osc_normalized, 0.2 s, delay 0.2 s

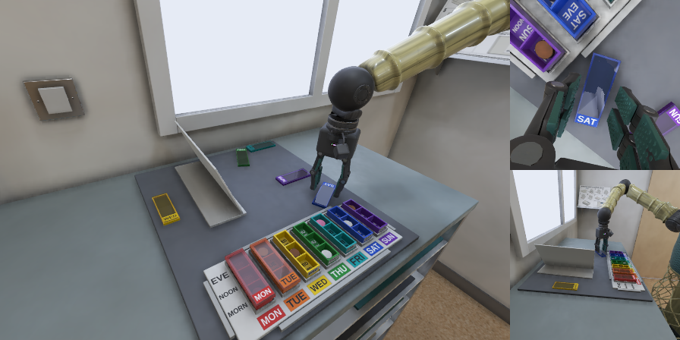R 615 -285 50, 0 1 -100, 98 19 0, 46. Base. Camera 447 228 398, 52 -67 -53, -77 -64 4

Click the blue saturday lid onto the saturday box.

[0.002, 0.000, -0.021, 0.000, 0.000, 0.000, 0.18, 0.000, 0.000, 0.000]
